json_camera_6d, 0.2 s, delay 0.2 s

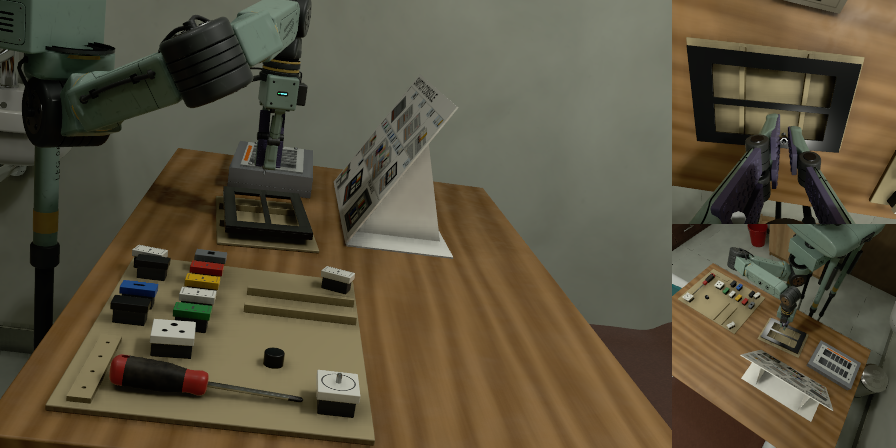R -115 -113 1436, -15 95 28, 24 31 -92, 7. Base. Camera 454, 14 -95 -29
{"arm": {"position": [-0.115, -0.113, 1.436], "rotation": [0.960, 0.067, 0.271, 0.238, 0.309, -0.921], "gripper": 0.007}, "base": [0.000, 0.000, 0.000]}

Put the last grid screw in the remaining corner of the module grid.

{"arm": {"position": [-0.095, -0.146, 1.550], "rotation": [0.722, -0.100, 0.685, 0.677, 0.305, -0.670], "gripper": 0.000}, "base": [0.000, 0.000, 0.000]}
